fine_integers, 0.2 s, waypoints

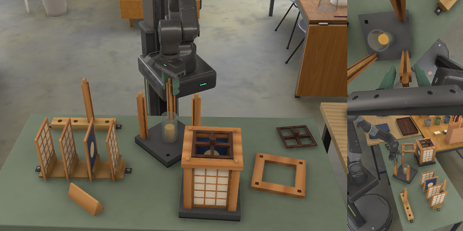R 344 -176 182, 1 0 -100, -96 -27 0, 42. Base. Camera 1502 -703 1013, -73 34 -60, 43 90 -2
34382,-17595,18153,-25020,18996,-114,4209,0,0,0

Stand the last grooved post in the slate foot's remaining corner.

34203,-17703,22124,-25101,18886,-107,4209,1,-1,0
